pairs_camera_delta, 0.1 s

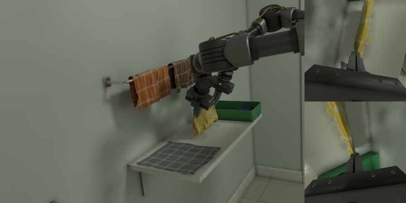R 307 2 1563, -24 86 45, -79 -45 41, 2. L 197 54 1405, -2 70 71, 80 44 -41, 2. Base. Camera 1339, -12 -97 -23

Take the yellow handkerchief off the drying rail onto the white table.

R: position x=+6 y=+9 z=-1 rotation rx=+0.5 ry=-0.3 rz=+0.9 grip=+1 | L: position x=+6 y=+9 z=-1 rotation rx=+0.9 ry=-0.4 rz=+1.2 grip=+1 | base forward=+0 left=+0 turn_left=+0.0
